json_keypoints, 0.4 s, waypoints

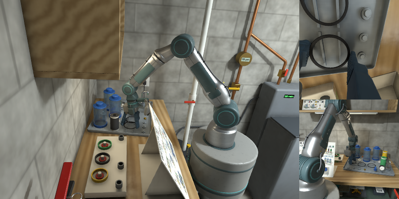R 510 56 39, -20 -3 -98, -98 -9 20, 82. Base. Camera 51 1014 720, 34 -84 -42, -91 -40 7
{"arm": {"points": [534.3, 59.5, 156.9, 560.3, 61.0, 29.1, 460.4, 51.6, 49.6]}, "base": [0.0, 0.0, 0.000]}

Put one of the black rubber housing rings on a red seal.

{"arm": {"points": [517.6, 185.3, 193.3, 530.7, 192.5, 64.2, 435.3, 186.0, 92.7]}, "base": [0.2, 0.1, 0.000]}
